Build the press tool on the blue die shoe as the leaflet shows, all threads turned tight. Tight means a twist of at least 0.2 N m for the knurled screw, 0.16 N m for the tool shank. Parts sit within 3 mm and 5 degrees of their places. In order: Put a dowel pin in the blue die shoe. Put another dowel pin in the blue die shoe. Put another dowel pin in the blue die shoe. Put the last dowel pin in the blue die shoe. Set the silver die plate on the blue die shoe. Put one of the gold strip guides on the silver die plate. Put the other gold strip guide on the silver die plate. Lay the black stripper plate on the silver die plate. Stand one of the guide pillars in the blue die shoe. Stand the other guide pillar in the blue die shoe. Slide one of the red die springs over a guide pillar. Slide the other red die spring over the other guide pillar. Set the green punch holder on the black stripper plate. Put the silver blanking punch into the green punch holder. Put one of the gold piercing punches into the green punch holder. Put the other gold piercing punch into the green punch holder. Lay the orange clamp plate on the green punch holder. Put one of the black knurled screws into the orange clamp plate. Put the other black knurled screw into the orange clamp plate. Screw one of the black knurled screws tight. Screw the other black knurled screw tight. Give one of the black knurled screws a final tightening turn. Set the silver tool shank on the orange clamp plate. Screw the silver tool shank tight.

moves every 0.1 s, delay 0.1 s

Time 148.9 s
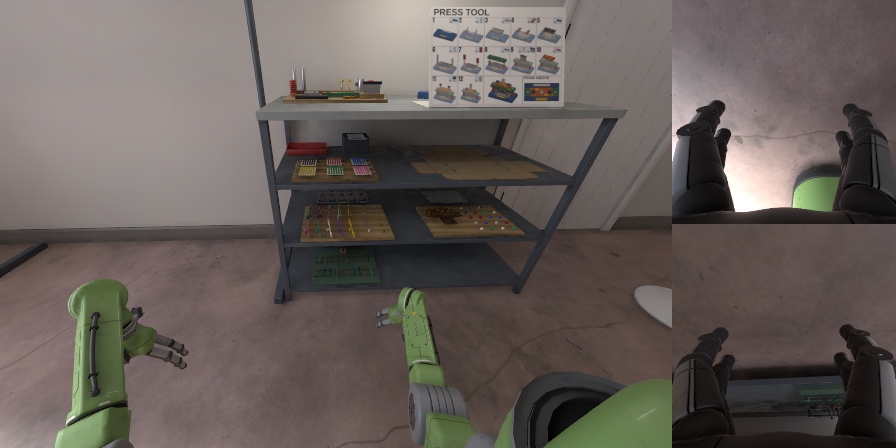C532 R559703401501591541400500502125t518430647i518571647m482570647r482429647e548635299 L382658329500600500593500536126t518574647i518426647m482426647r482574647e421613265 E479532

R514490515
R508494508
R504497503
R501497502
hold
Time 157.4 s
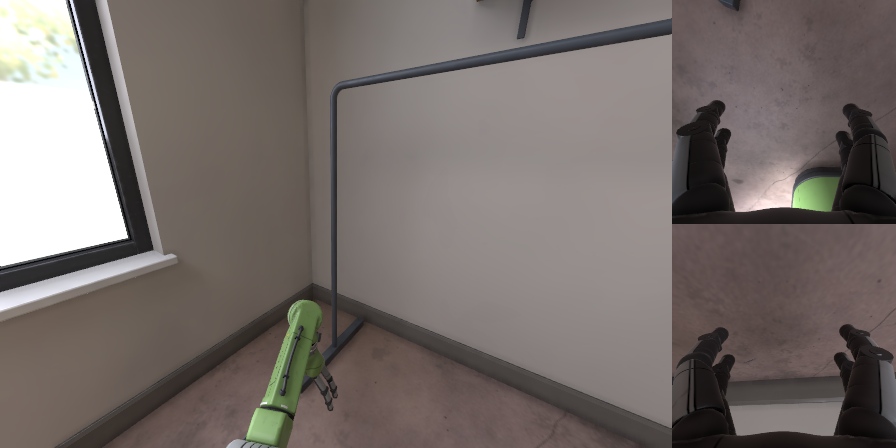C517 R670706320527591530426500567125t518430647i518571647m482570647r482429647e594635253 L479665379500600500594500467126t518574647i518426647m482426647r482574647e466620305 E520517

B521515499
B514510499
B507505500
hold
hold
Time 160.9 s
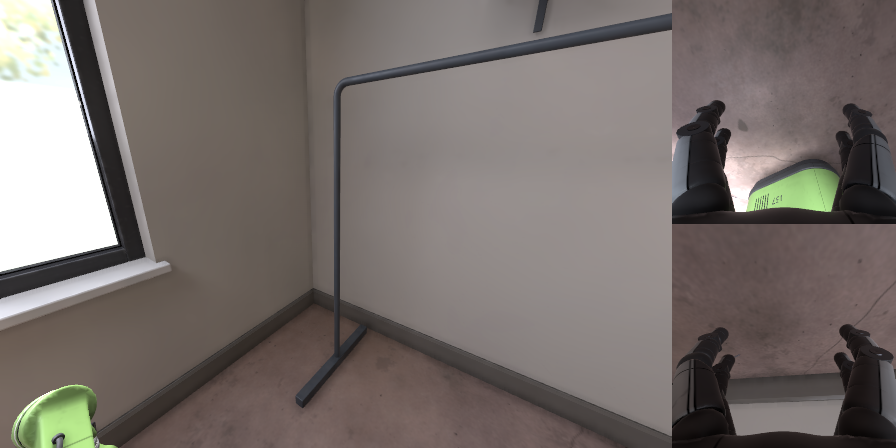C517 R671706320527591530426500567125t518430647i518571647m482570647r482429647e594636253 L387665316501600501580499560126t518574647i518426647m482426647r482574647e440624266 E520517

L477500463499487500500
L479500465499488500500e496502492
Re501497501 L482499466499489500500e497504493
L484499468499489500500e497505493
L486499470500490501500e498504494
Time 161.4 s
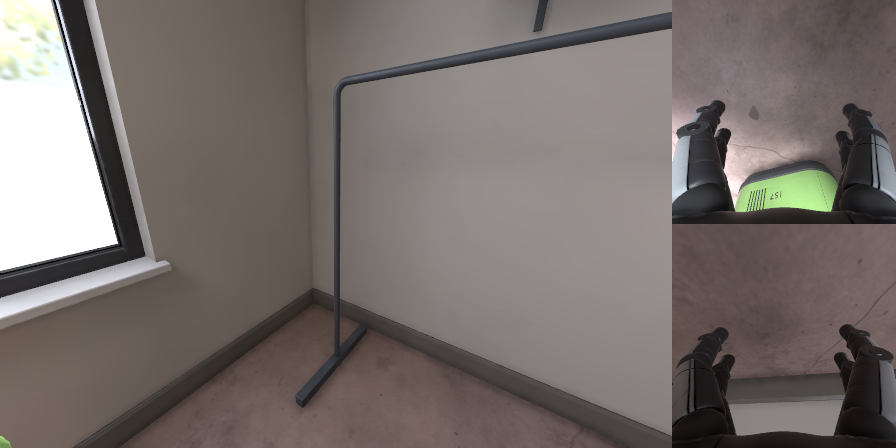C517 R671706320527591530426500567125t518430647i518571647m482570647r482429647e594636253 L375664297501600500563499577126t518574647i518426647m482426647r482574647e439625261 E520517

Re500499500 L488501472500491501500e498505494
L489499474499491500500e497502495
L491500476499492500500
L493501479499494500500
L494500483500495500500
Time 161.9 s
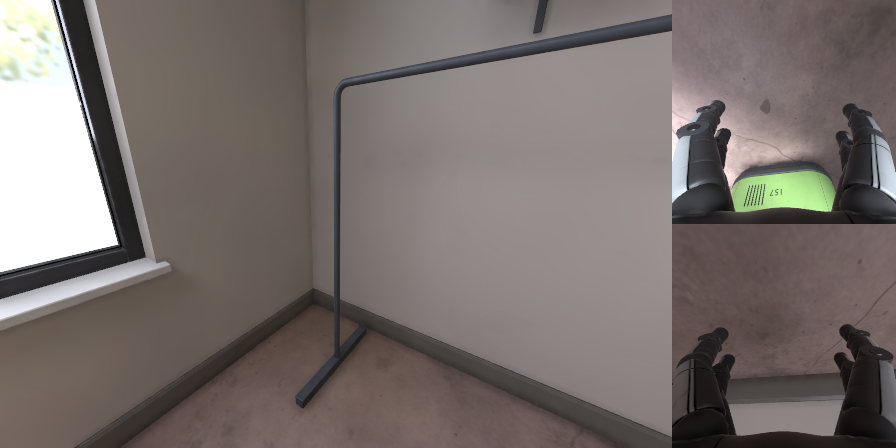C517 R671706320527591530426500567125t518430647i518571647m482570647r482429647e595635254 L369665282500600500549500587126t518574647i518426647m482426647r482574647e437627258 E520517

L495499486500495500500
L497499489500496500500
L498500492
L499501495499499500500
L499500497
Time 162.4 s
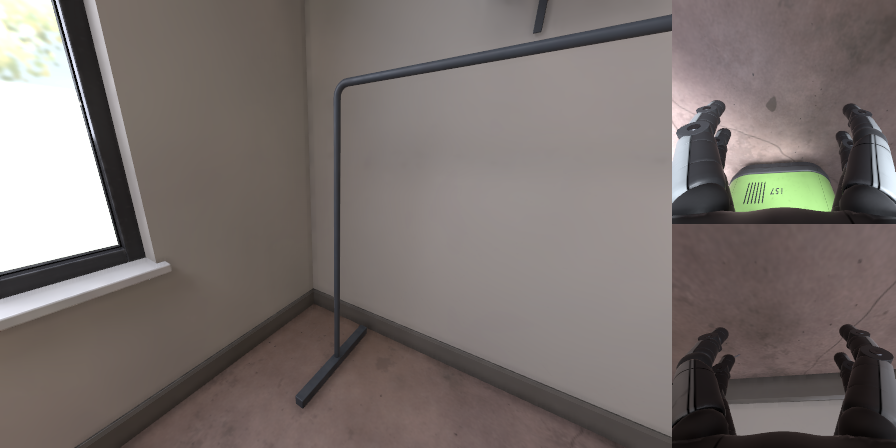C517 R671706320527591530426500567125t518430647i518571647m482570647r482429647e595635254 L366665275500600501542499591126t518574647i518426647m482426647r482574647e437626256 E520517

hold
hold
hold
R502499497500500499500
R513501485497498495500
R531503463492496489500
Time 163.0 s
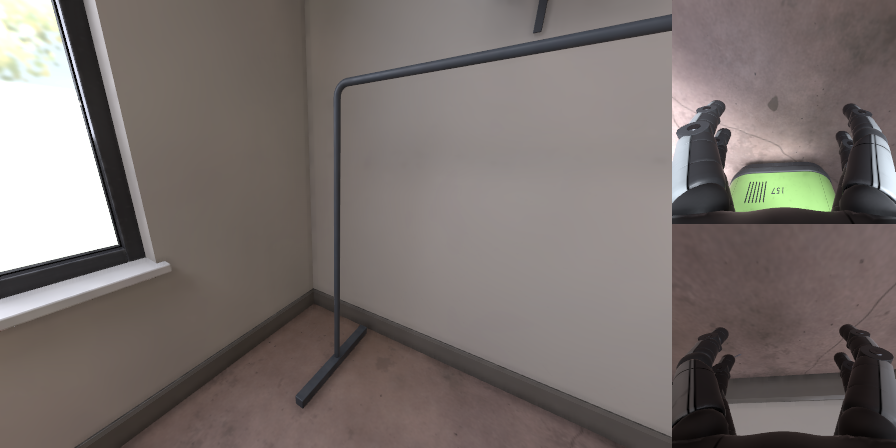C517 R672706319528591530425501567125t518430647i518571647m482570647r482429647e594636253 L366665274500600500542500591126t518574647i518426647m482426647r482574647e437626256 E520517

R549504435486493482500
R562502407478490476500
R566499380469487474500 L500500500
R562493358459485474500
R550488343450483477500
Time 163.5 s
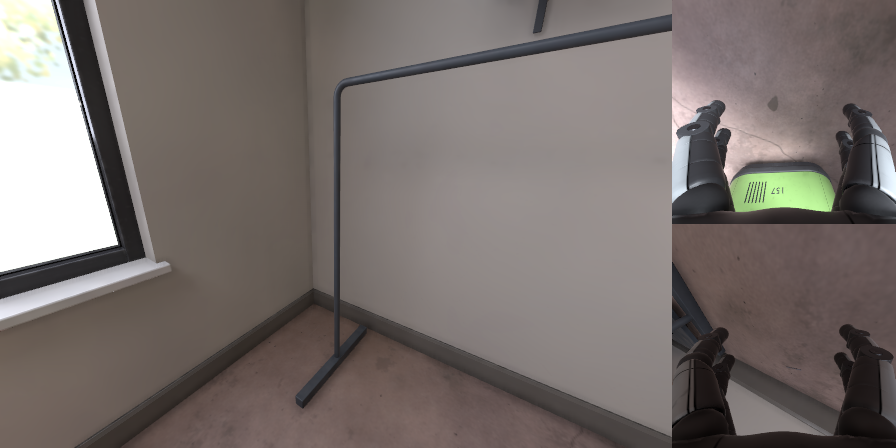C517 R702707272558581504425552541125t518430647i518570647m482570647r482429647e596640241 L366665274500600500542500591126t518574647i518426647m482426647r482574647e437626256 E520517

R532481339444483482500
R513476342439484489500
R494475353438486497500e476518465
R480477372440488504500e474517471
R471480394445491509500e475514478
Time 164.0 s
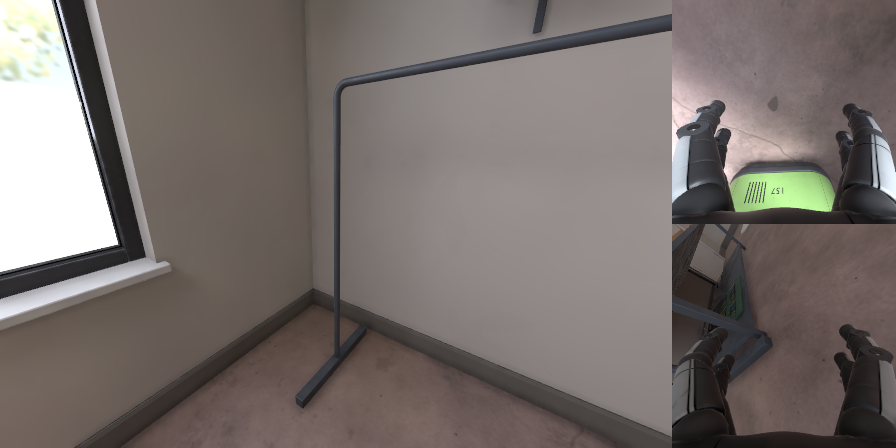C517 R712695190578546459438560450125t518430647i518570647m482570647r482429647e589648219 L366664275500600500542500591126t518574647i518426647m482426647r482574647e437626256 E520517

R469483416453494511500e478510484
R472488438463496511500e482508489
R479492459474498509500
R487496479485499505500
R495497493
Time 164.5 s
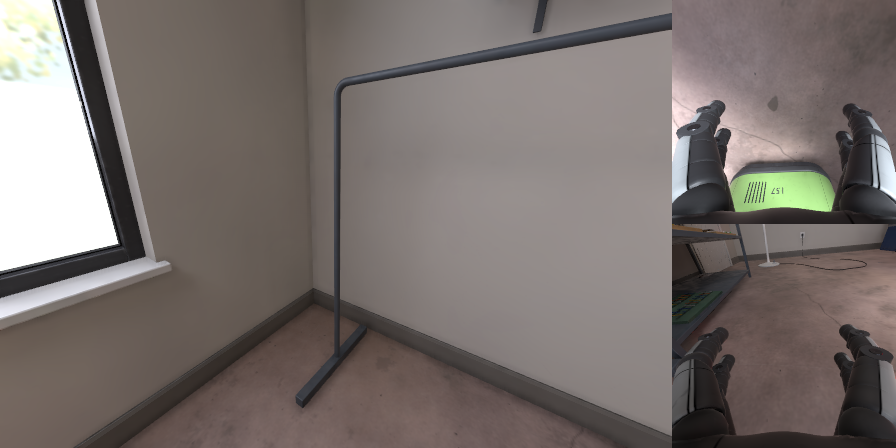C517 R699688155578527443440505420125t518430647i518570647m482570647r482429647e579652211 L366664275500600500542500591126t518574647i518426647m482426647r482574647e437626257 E520517

hold
R500499500
hold
E497501
E484505
E460512
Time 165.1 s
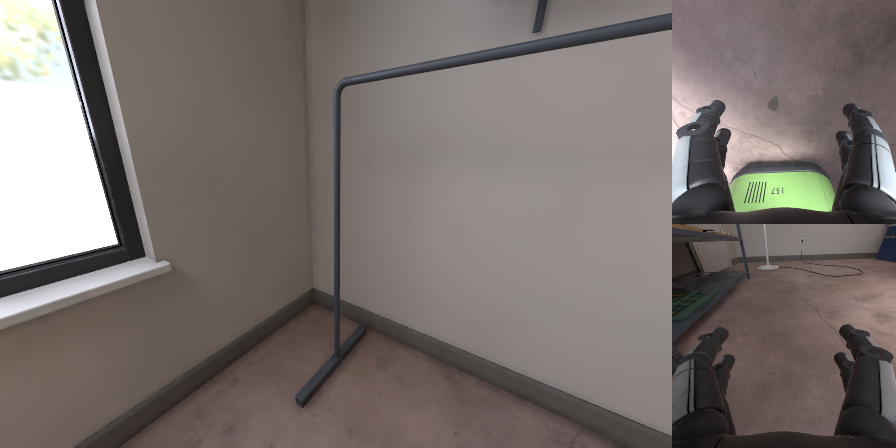C517 R698687154577525442440500420125t518430647i518570647m482570647r482429647e578653210 L366664275500600500542500591126t518574647i518426647m482426647r482574647e437626257 E520517

E431521
E401531
E375539
E354546
E339550
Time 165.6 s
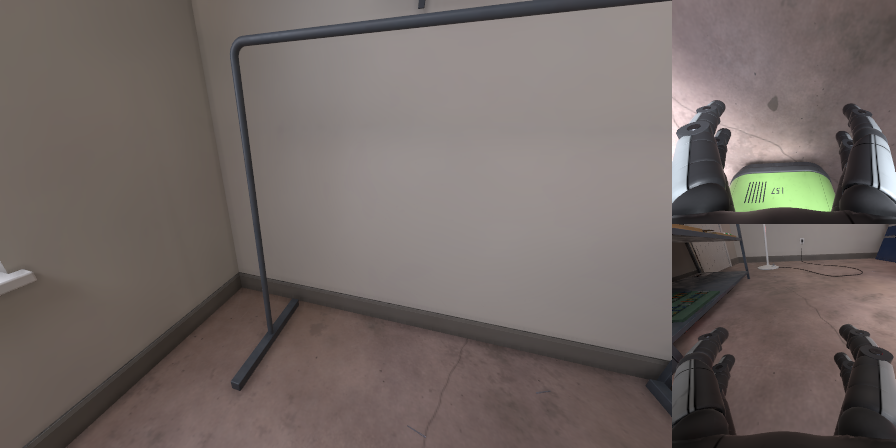C523 R710684233594525475474500403125t518430647i518570647m482570647r482429647e577649241 L357661221500600500505500600126t518574647i518426647m482426647r482574647e429622231 E498524

E332552
E332552
E340550
E354546
E375539
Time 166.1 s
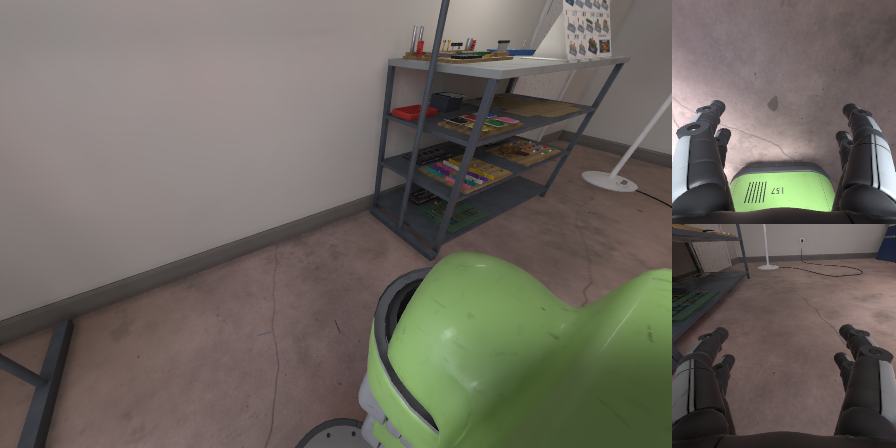C539 R626677393579525556558500418125t518430647i518570647m482570647r482429647e535642296 L410654114500600500426500568126t518574647i518426647m482426647r482574647e448615176 E447539

E401531
E432521
hold
hold
hold
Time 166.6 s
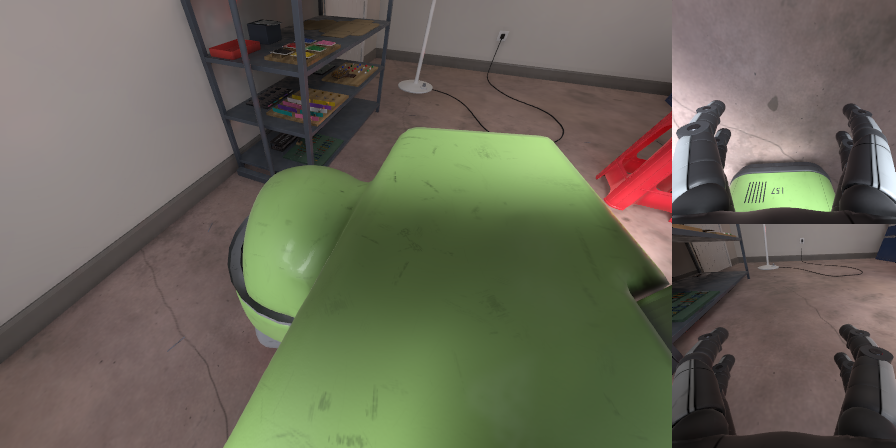C548 R527673436541525588590500457125t518430647i518570647m482570647r482429647e496639307 L476650086500600500403500523126t518574647i518426647m482426647r482574647e479611159 E418548

hold
hold
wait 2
R500499502t500504500i500496500m500495500r500503500
R500499505t500510500i500491500m500490500r500509500
R501500507t500511500i500489500m500488500r500511500
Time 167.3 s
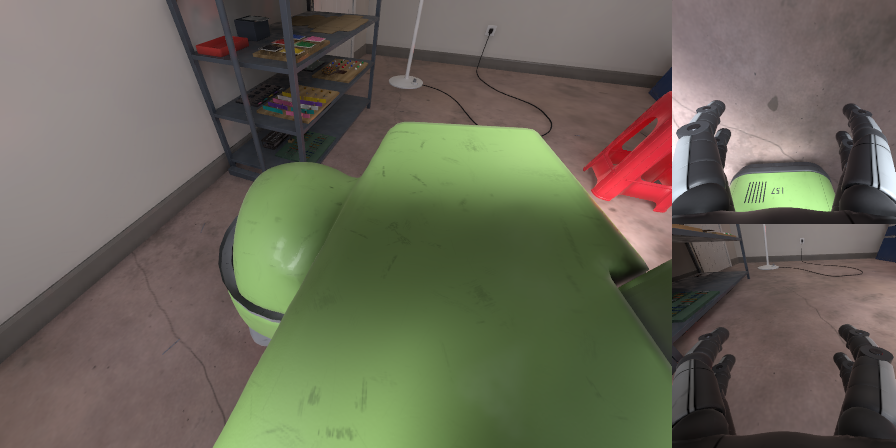C549 R523673437540525588591500459120t518432647i518568647m482568647r482431647e494638307 L479650086500600500402500521126t518574647i518426647m482426647r482574647e481611159 E417549

R501500508t500509499i500490499m500489499r500510499
R501500509t500506499i500490499m500489499r500510499
R500499509t500505500i500489500m500490500r500510500
R500500507t500505500i500495500r500504500
R500499506t500506500i500495500r500505500
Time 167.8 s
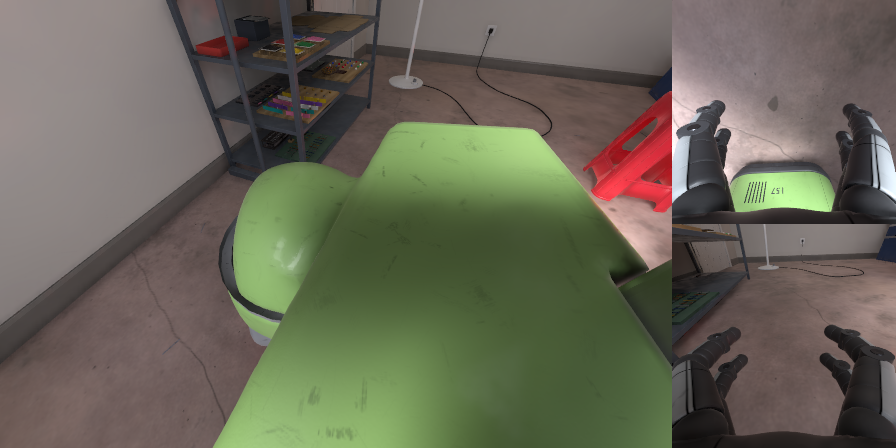C549 R524673441540525588591500459093t518444646i518553646m482552646r482446647e495637312 L479650086500600500402500521126t518574647i518426647m482426647r482574647e481611159 E417549

Rt500499500m500497500r500502500
Rt500501501i500491500m500491500r500509500
R500500500t500501500i500499500m500499500r500502500
Ri500498500m500499500r500502500
Rt500504500i500503500m500504500r500498500
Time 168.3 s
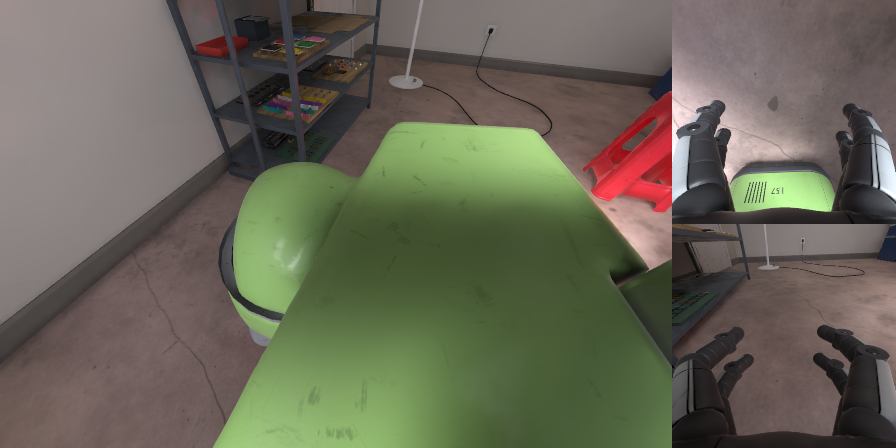C549 R524673443540525588591500459081t518448647i518546647m482545647r482453647e495636314 L479650086500600500402500521126t518574647i518426647m482426647r482574647e481611159 E417549

Rt500503500r500499500
hold
hold
R500502500 L500503500
R500508500e500509500 L500509500e500510501
R500516500e500518500 L500516500e500518501
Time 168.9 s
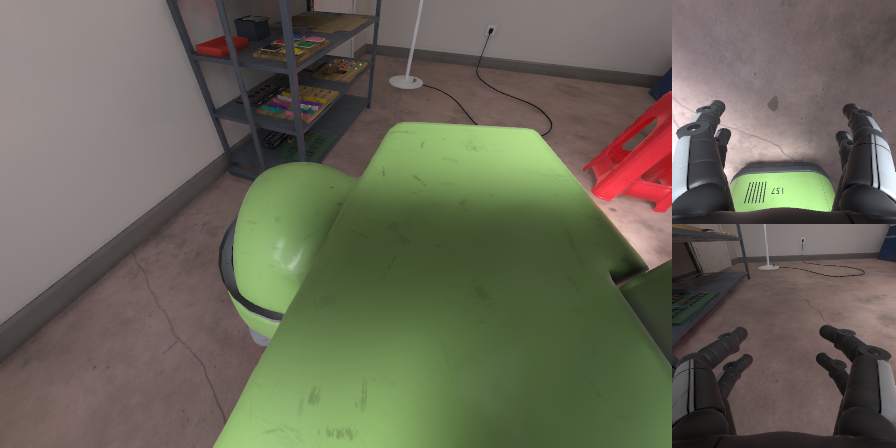C549 R524673443540525588591500459080t518452647i518548647m482548647r482452647e495636314 L479650086500600500402500521126t518574647i518426647m482426647r482574647e481612159 E417549

R500520500e500522500 L500520500e500521500
R500516500e500518500 L500517500e500517500
R500509500e500510500 L500511500
Re500503500
hold
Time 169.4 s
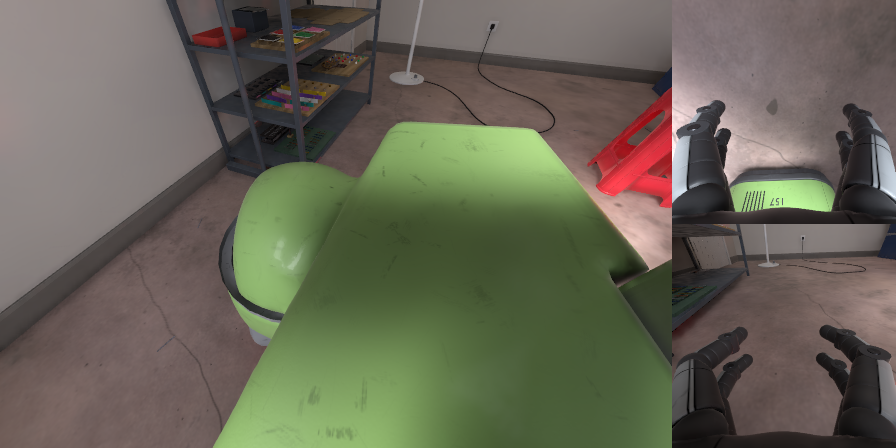C549 R524673443540525588591500459080t518452647i518548647m482548646r482452647e495637314 L479650086500600500402500521126t518574647i518426647m482426647r482574647e481612159 E417549

hold
hold
B502500500
B506498500
B512497500
B519495500
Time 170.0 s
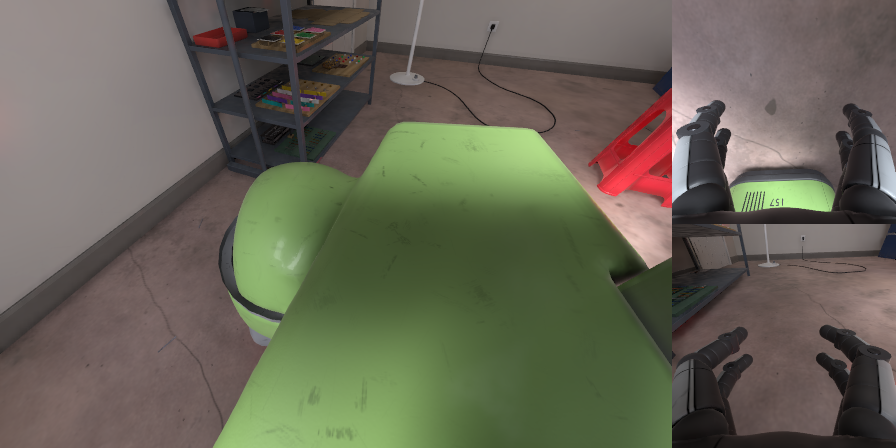C549 R523673443540525588591500459080t518452647i518548647m482548646r482452647e495637314 L479650086500600500402500521126t518574647i518426647m482426647r482574647e481612159 E417549

B525493501
B531491501
B537490500
B542489500
B547488501
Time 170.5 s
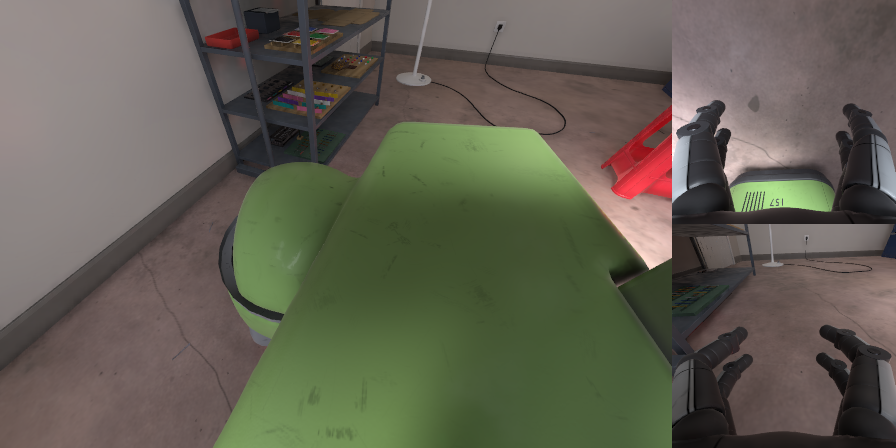C549 R523673443540525588591500459080t518452647i518548647m482548646r482452647e497637313 L479650086500600500402500521126t518574647i518426647m482426647r482574647e483612158 E417549

B552487501
B556485501
B559484501
B563483501
B566483501
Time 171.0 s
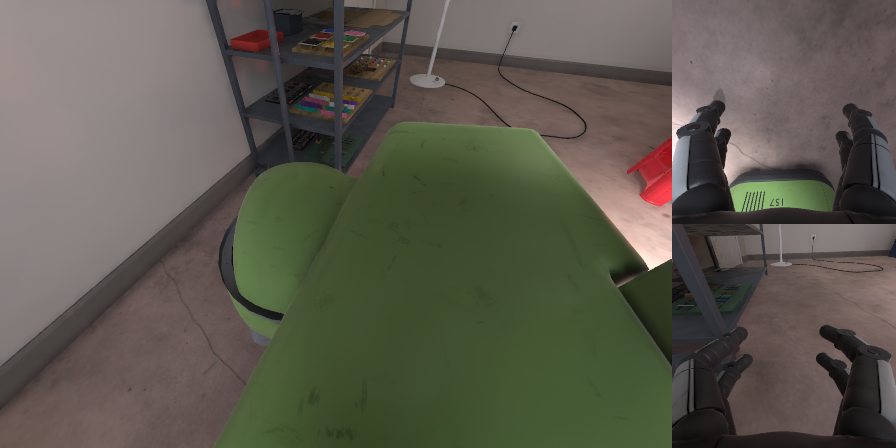C549 R524673443540525588591500459080t518452647i518548647m482548646r482452647e495637314 L479650086500600500402500521126t518574647i518426647m482426647r482574647e481612159 E417549

B568482501
B570482501
B571481501
B572481501
B572481501
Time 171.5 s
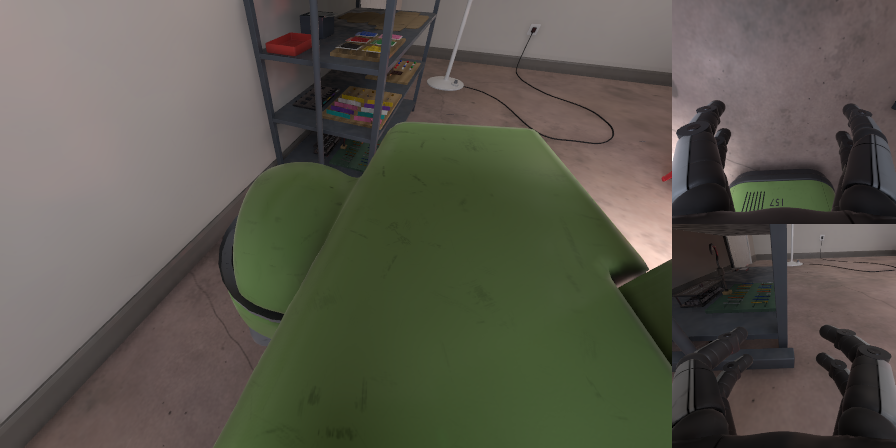C549 R524673443540525588591500459080t518452647i518548647m482548646r482452647e499637312 L479650086500600500402500521126t518574647i518426647m482426647r482574647e484612157 E417549

B571481501
B570481501
B568482500
L500500500 B567482501
B565483501
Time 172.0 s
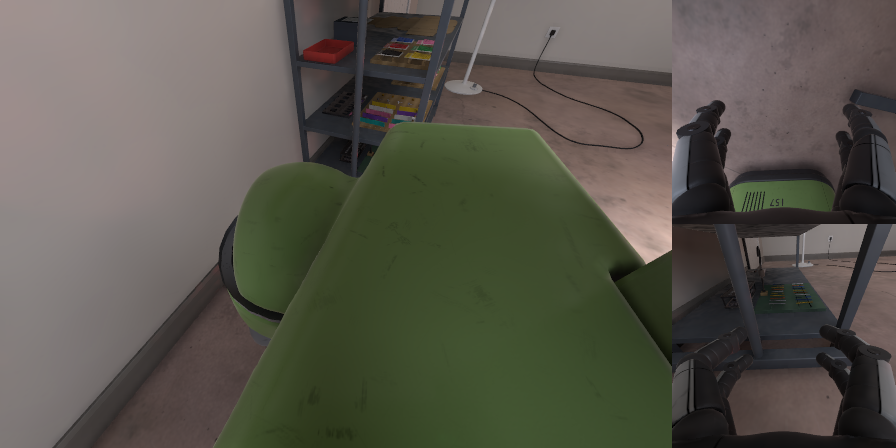C548 R523672444540524588591500459080t518452647i518548647m482548646r482452647e498637313 L478651087500600501402500521126t518574647i518426647m482426647r482574647e484612158 E417549

B561484501
B556485501
B552486501
B548487500
B543489500
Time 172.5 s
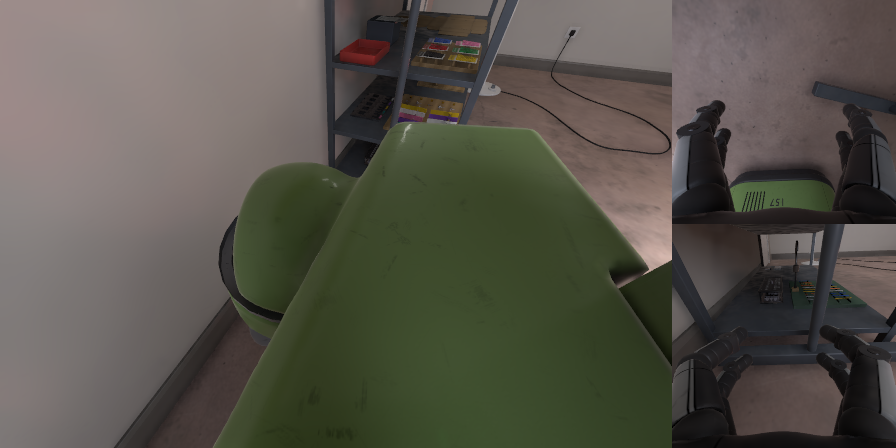C549 R524673443540525588591500459080t518452647i518548647m482548646r482452647e497637313 L479650086500600500402500521126t518574647i518426647m482426647r482574647e483612158 E417549

B538490500
B532492501
B526493501
B520495500
B514496500
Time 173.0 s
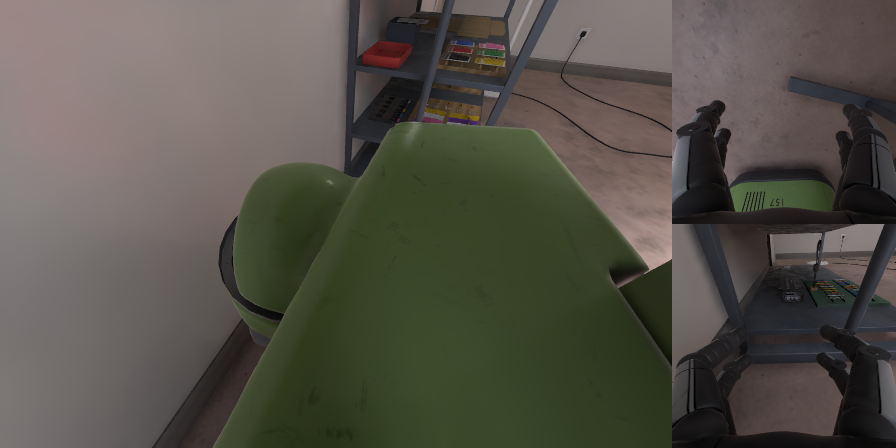C549 R524673443540525588591500459080t518452647i518548647m482548646r482452647e496637313 L479650086500600500402500521126t518574647i518426647m482426647r482574647e482612158 E417549

B508498500
hold
hold
hold
hold
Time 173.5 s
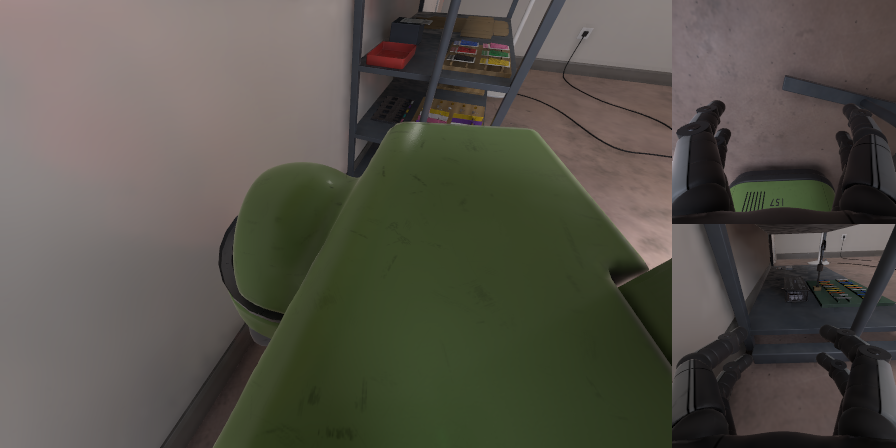C549 R524673443540525588591500459080t518452647i518548647m482548646r482452647e495637314 L479650086500600500402500521126t518574647i518426647m482426647r482574647e481612159 E417549

R500499500500500499500t500502500i500498500m500498500r500502500
R500499500499499497500t500508500i500495500m500495500r500507500
R500498500498498494500t500510500r500510500
R501497500497498492500t500504500i500495500m500495500r500505500
R500497500496497489500t500504500i500495500m500495500r500504500
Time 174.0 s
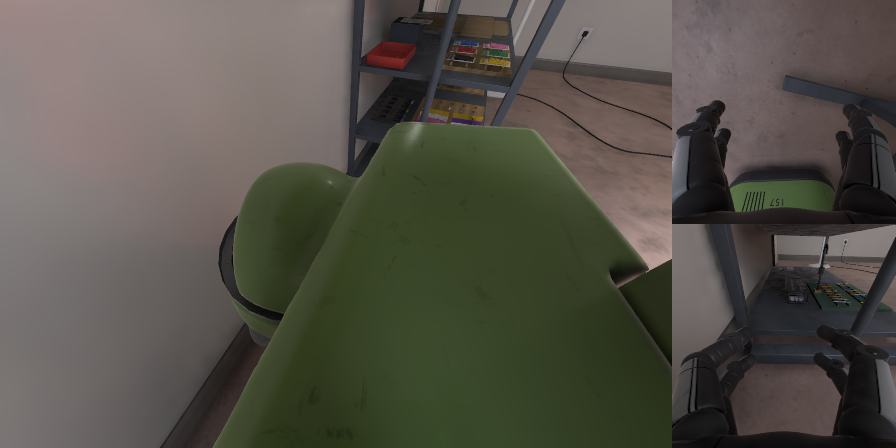C549 R524673443540524589592493461068t518460647i518544647m482544646r482459647e495637314 L479650086500600500402500521126t518574647i518426647m482426647r482574647e481612159 E417549

R500496500495497487500i500495500m500495500r500502500
R500496501494496485500i500497500m500497500r500504500
R500495501494496484500t500506499i500492499m500492499r500510499
R500495500494496483500t500501500i500498500m500499500r500501500
R500495500494496484500t500499500r500498500
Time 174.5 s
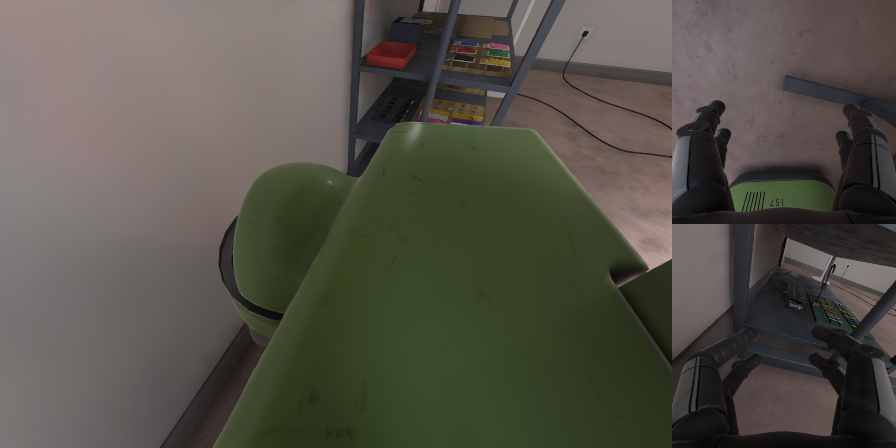C549 R524671443540522589589466469057t518464646i518537646m482537646r482466646e495636314 L479650086500600500402500521126t518574647i518426647m482426647r482574647e481612159 E417549

R500496501495496485500
R500496501495496486500
R499496501496497488500i500501500
R499497500497498490500
R499498500497498493500
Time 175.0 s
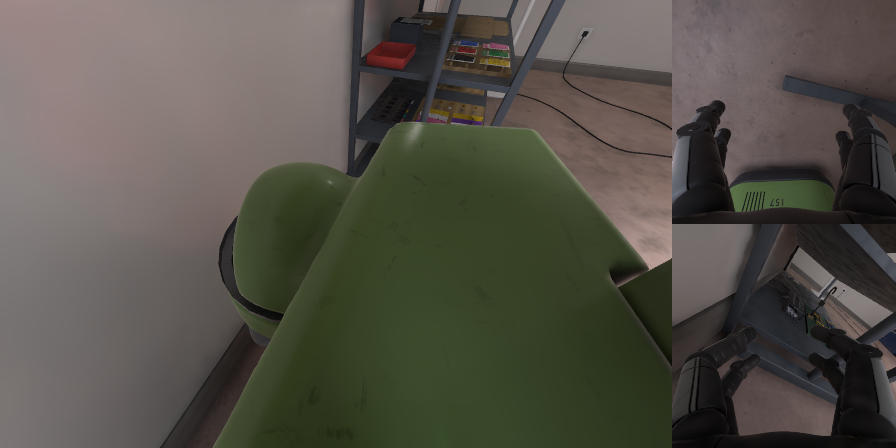C549 R524669444540520590578442478059t518462647i518537647m482538646r482462647e495635314 L479650086500600500402500521126t518574647i518426647m482426647r482574647e481612159 E417549

R500498500498499496500
hold
hold
R500500500
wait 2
B498494500
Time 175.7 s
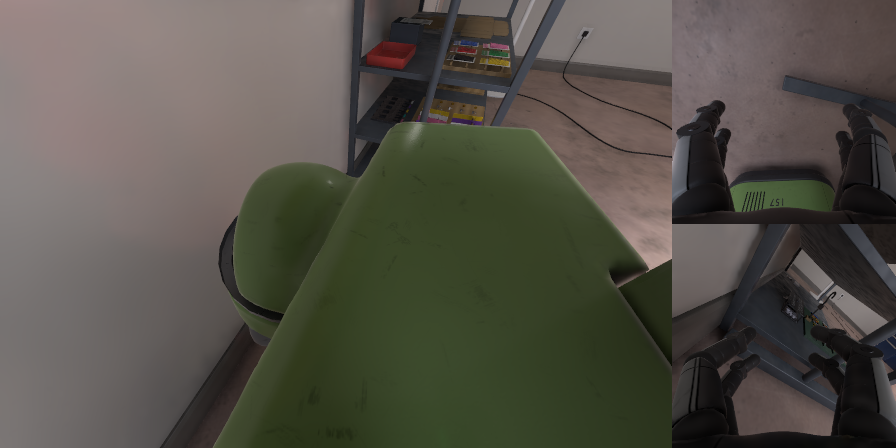C549 R524668444540520590575437481060t518462647i518538647m482538646r482462647e495634314 L479650086500600500402500521126t518574647i518426647m482426647r482574647e481612159 E417549

B495484500
B491472500
B488461501
B485452501
B483445501
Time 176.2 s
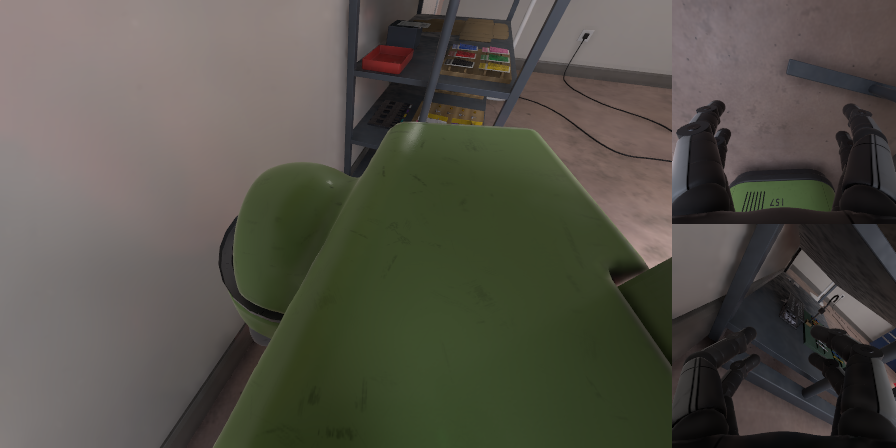C548 R524668444540520590575437481060t518462647i518538647m482538646r482462647e494634312 L479650086500600500402500521126t518574647i518426647m482426647r482574647e480612157 E417549

B482440500
B481437500
B481437501
B481439501
B482443500
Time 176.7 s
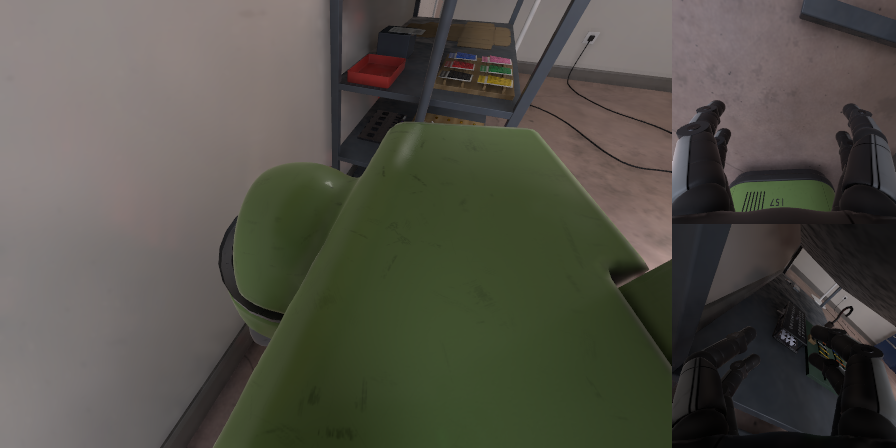C549 R524669444540520590575437481060t518462647i518538647m482538646r482462647e493634311 L479650086500600500402500521126t518574647i518426647m482426647r482574647e479612155 E417549

B484450500
B487458501
B490468501
B494480500
B497491500
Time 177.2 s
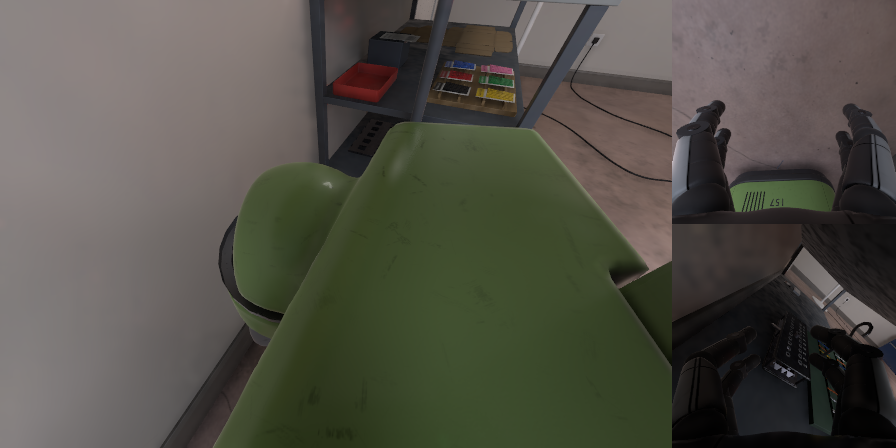C549 R523669443540520589575437481060t518462647i518538647m482538646r482462647e494634312 L479650086500600500402500521126t518574647i518426647m482426647r482574647e480612157 E417549

hold
hold
hold
hold
B499497500
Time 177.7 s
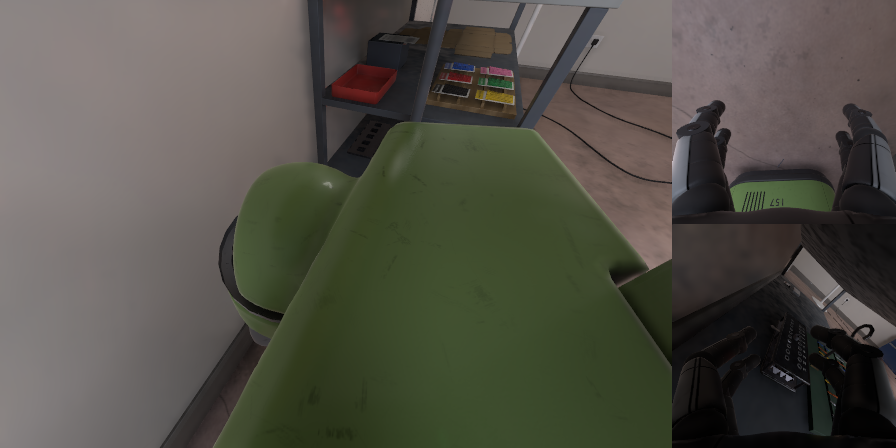C549 R524668444540520590575437481060t518462647i518538647m482538646r482462647e495634314 L479650086500600500402500521126t518574647i518426647m482426647r482574647e481612159 E417549

B496488500
B492474500
B488461500
B485451500
B484444501
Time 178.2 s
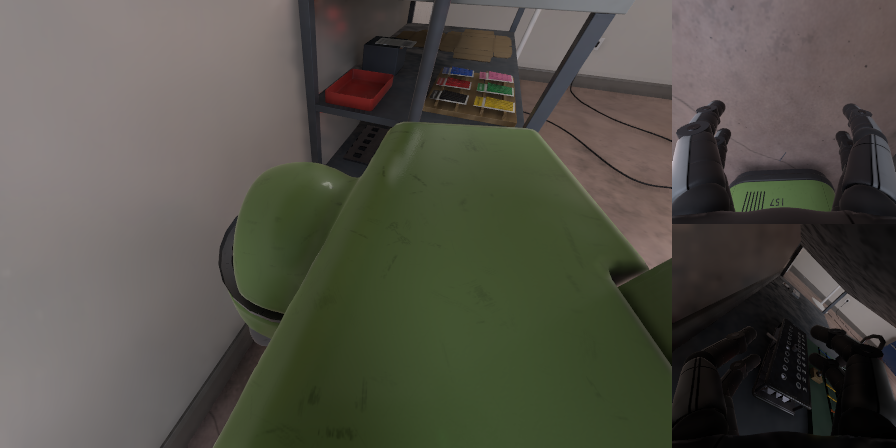C549 R524668444540520590575437481060t518462647i518538647m482538646r482462647e494634312 L479650086500600500402500521126t518574647i518426647m482426647r482574647e480612156 E417549

B483442501
B483445500
B485450500
B488459502
B491473500
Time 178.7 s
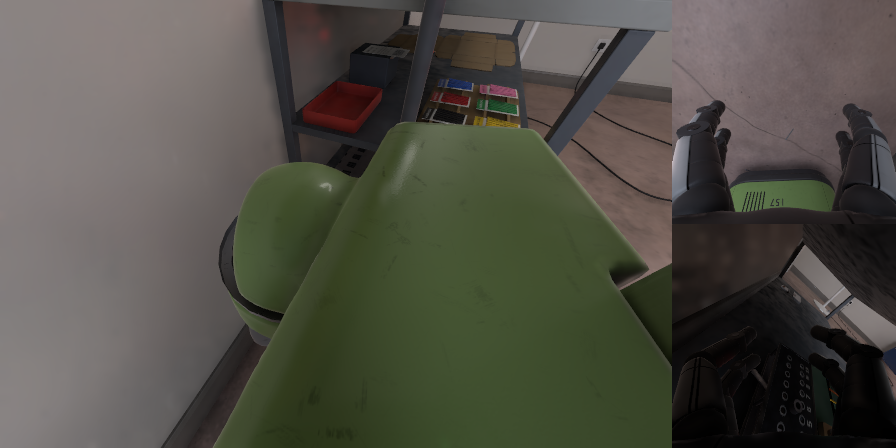C549 R524669443540520590575437481060t518462647i518538647m482538646r482462647e494634311 L479650086500600500402500521126t518574647i518426647m482426647r482574647e480612156 E417549

B496488500
hold
hold
hold
hold
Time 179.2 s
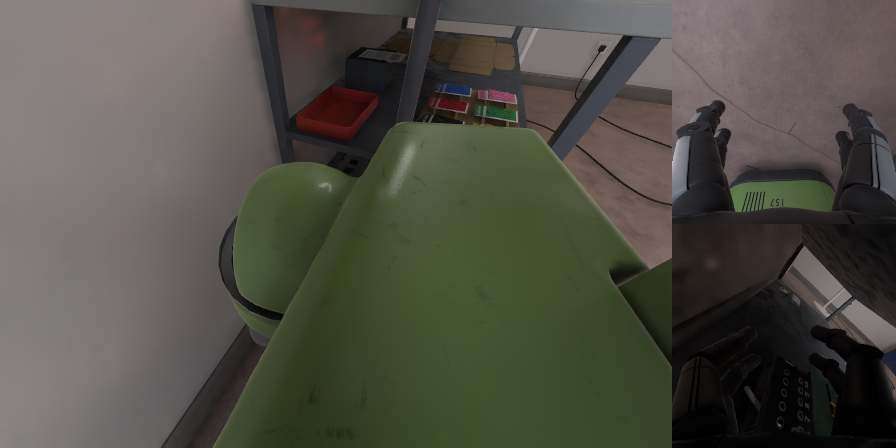C549 R524668444540520590575437481060t518462647i518538647m482538646r482462647e495634314 L479650086500600500402500521126t518574647i518426647m482426647r482574647e481612159 E417549

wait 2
R500499499
R501500497 B501497500
R501500493 B502494500
R502500491 B503491500
R502499488 B503489500
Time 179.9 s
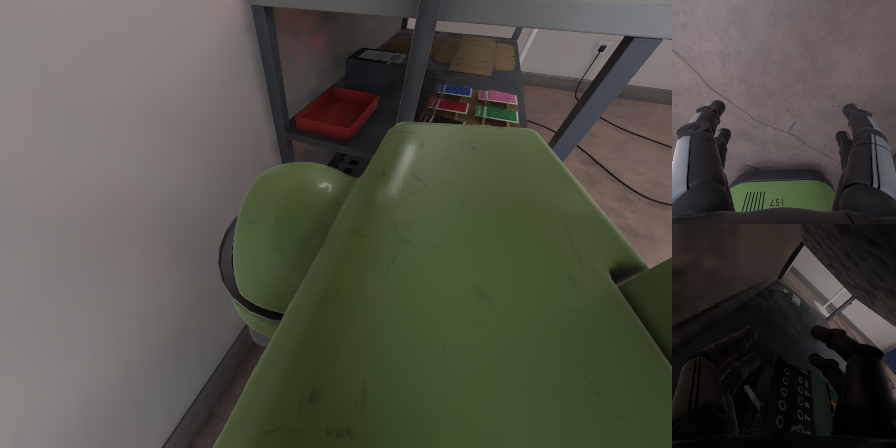C549 R524669442540520590575437481060t518462647i518538647m482538646r482462647e495635312 L479650086500600500402500521126t518574647i518426647m482426647r482574647e481612159 E417549

R502499487 B504488500
R502500487 B504487500
R502499489 B504488500
R502500491 B503491500
R502499494 B502494500
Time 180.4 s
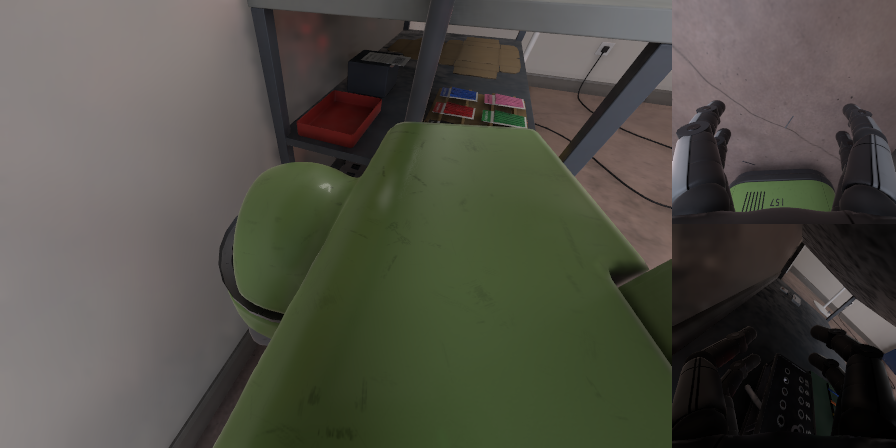C549 R525669436540520590575437481060t518462647i518538647m482538646r482462647e495636305 L479650086500600500402500521126t518574647i518426647m482426647r482574647e481612159 E417549

hold
hold
R500499499
hold
hold
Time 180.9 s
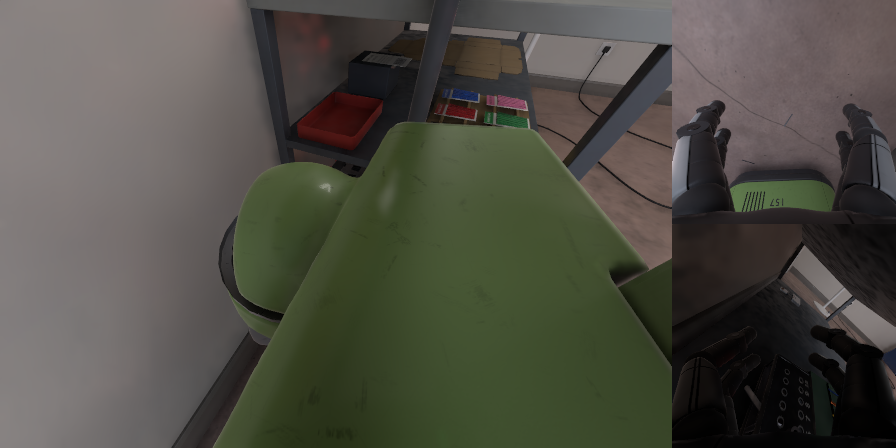C549 R525668434540520590575437481060t518462647i518538647m482538646r482462647e495636304 L479650086500600500402500521126t518574647i518426647m482426647r482574647e481612159 E417549

hold
R500501500499500500500
R501502499498501500500
R502503498497501500500
R502504498496501500500
R503506498495502500500
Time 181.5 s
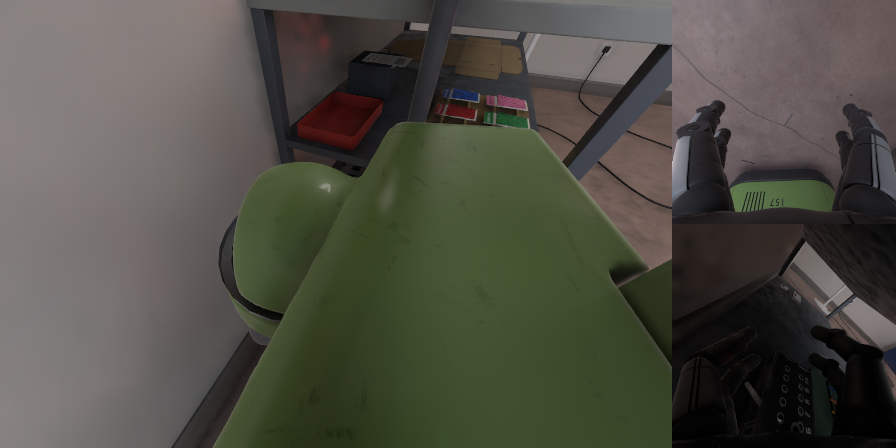C549 R526669434540522589575437482060t518462647i518538647m482538646r482462647e495635304 L479650086500600500402500521126t518574647i518426647m482426647r482574647e481612159 E417549

R503507498493503500500
R503507498493503500500
R503507498493503500500
R503507498494502500500
R502505498495502500500
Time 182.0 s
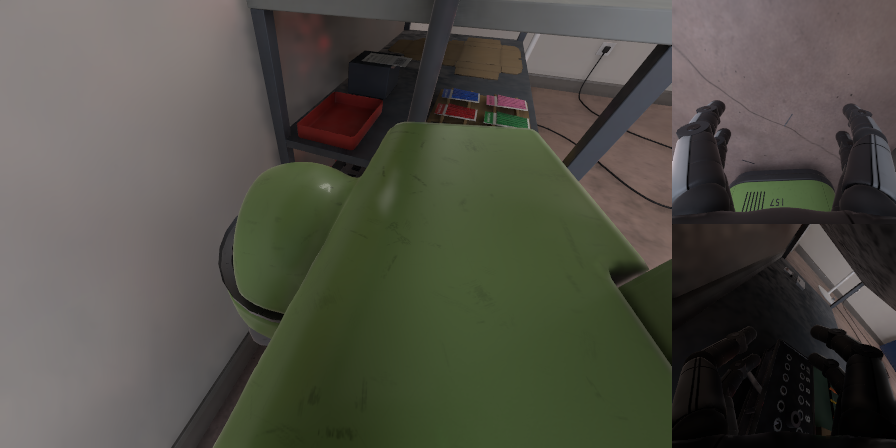C549 R528673432545532584574435486060t518462647i518538647m482538646r482462647e495632306 L479650086500600500402500521126t518574647i518426647m482426647r482574647e481612159 E417549

R502504498496501500500
R501502499497501500500
hold
hold
R500500500
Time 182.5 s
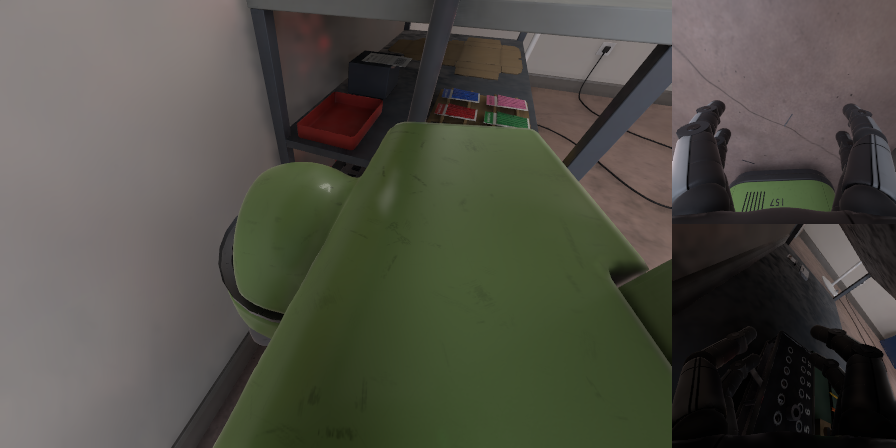C549 R528675432546537580574434488060t518462647i518538647m482538646r482462647e495630308 L479650086500600500402500521126t518574647i518426647m482426647r482574647e481612159 E417549

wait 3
R501501500
R503503500
R503504500
R502504500
R501504499500500499500
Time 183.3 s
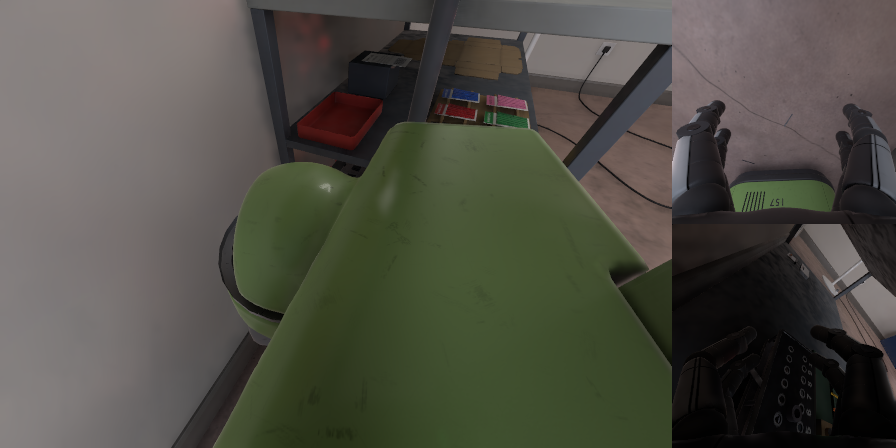C549 R529676432546537580574434488060t518462647i518538647m482538646r482462647e495630308 L479650086500600500402500521126t518574647i518426647m482426647r482574647e481612159 E417549

R501503499
R500502500
hold
hold
hold
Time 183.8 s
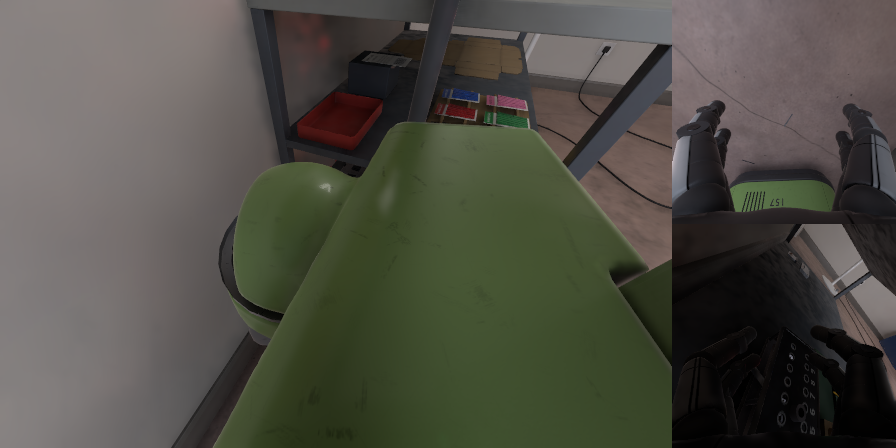C549 R530678431547537580573433488060t518462647i518538647m482538646r482462647e495631308 L479650086500600500402500521126t518574647i518426647m482426647r482574647e481612159 E417549

hold
R500501500
hold
R500501500
hold
hold
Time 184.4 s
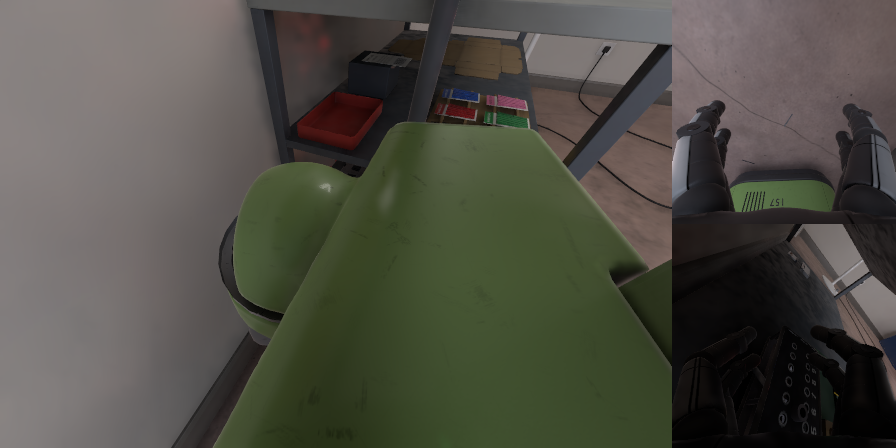C549 R529679431547537580573433488060t518462647i518538647m482538646r482462647e495631308 L479650086500600500402500521126t518574647i518426647m482426647r482574647e481612159 E417549

hold
R500500499
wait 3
R501500501
R502501502
R502502501
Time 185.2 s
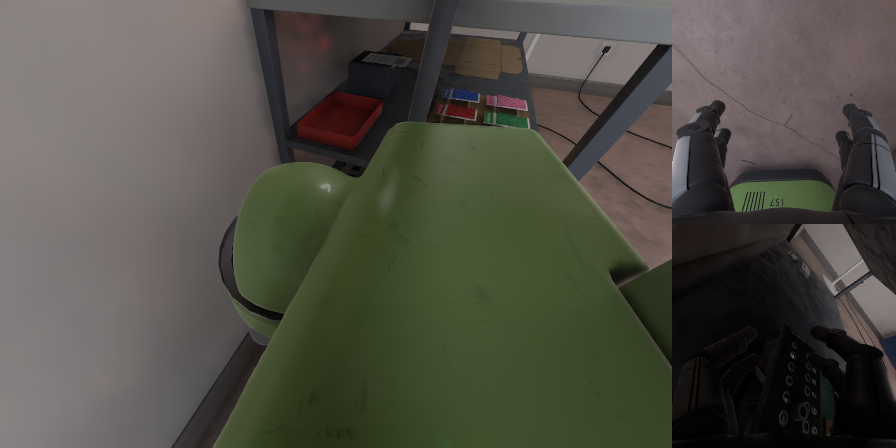C549 R530679431547537580573433488060t518462647i518538647m482538646r482462647e495631308 L479650086500600500402500521126t518574647i518426647m482426647r482574647e481612159 E417549

R501502500
hold
R500501500
hold
hold
